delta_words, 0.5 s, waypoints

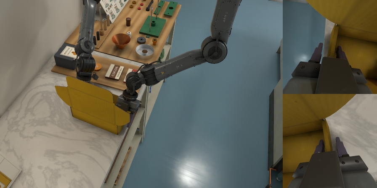R -249 1047 828, -20 87 -45, -92 0 40, 40. L -30 1048 734, -20 87 -45, -92 0 40, 48. Base. Camera 1078, 4 75 66, 100 -5 0

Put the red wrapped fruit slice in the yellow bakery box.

R right 1 up 80 near 1 tipaway 13 tipright 6 open 53 L left 2 up 81 near 4 tipaway 12 cw 1 tipright 6 open 15 B500500500
